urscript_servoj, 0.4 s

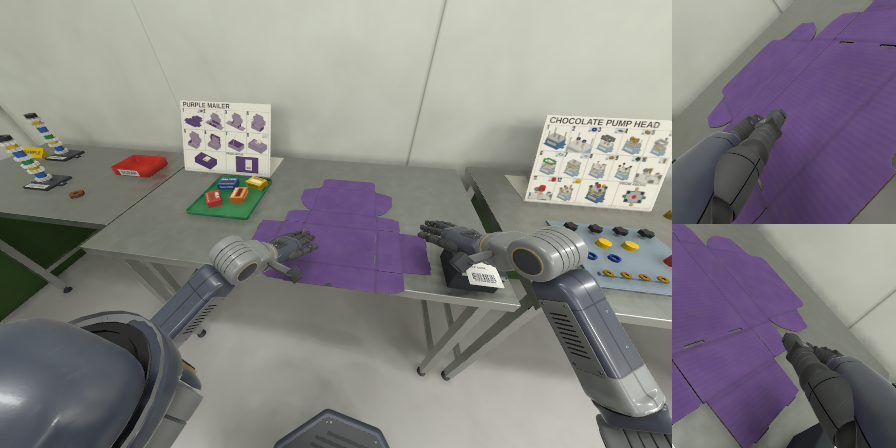R joints 43 54 -60 107 47 -80 11, 520 -122 892, 12 6 -99, 86 49 14, 28, tips 56 104 74, 26 141 100, 5 154 102, -18 145 98, -39 121 87. L joints 85 44 -88 125 33 -74 22, 441 247 822, 13 -1 -99, -99 10 -14, 30, tips 56 -104 75, 27 -144 97, 5 -154 101, -18 -145 98, -40 -121 87. Torso joints 469. Base. Head 17 43. Camera 112 26 1336, 70 22 -68, 29 -96 0
servoj([0.7537, 0.9367, -1.0389, 1.8737, 0.8269, -1.4043, 0.1957]) # right
rq_move(180) # right
set_thumb([0.056, 0.104, 0.074]) # right
set_index([0.026, 0.141, 0.100]) # right
set_middle([0.005, 0.154, 0.102]) # right
set_ring([-0.018, 0.145, 0.098]) # right
set_little([-0.039, 0.121, 0.087]) # right
servoj([1.4905, 0.7609, -1.5404, 2.1794, 0.5703, -1.2898, 0.3867]) # left
rq_move(175) # left
set_thumb([0.056, -0.104, 0.075]) # left
set_index([0.027, -0.144, 0.097]) # left
set_middle([0.005, -0.154, 0.101]) # left
set_ring([-0.018, -0.145, 0.098]) # left
set_little([-0.040, -0.121, 0.087]) # left
set_torso([0.469])
set_base([0.000, 0.000, 0.0000])
set_head([0.2988, 0.7441])

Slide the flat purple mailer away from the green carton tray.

servoj([0.7568, 0.9355, -1.0384, 1.8742, 0.8288, -1.4037, 0.1931]) # right
rq_move(179) # right
set_thumb([0.055, 0.104, 0.075]) # right
set_index([0.027, 0.143, 0.097]) # right
set_ring([-0.018, 0.144, 0.098]) # right
set_little([-0.040, 0.123, 0.085]) # right
servoj([1.4876, 0.7606, -1.5405, 2.1813, 0.5669, -1.2923, 0.3897]) # left
set_middle([0.005, -0.155, 0.101]) # left
set_little([-0.040, -0.124, 0.084]) # left
set_base([0.022, 0.086, -0.0395])
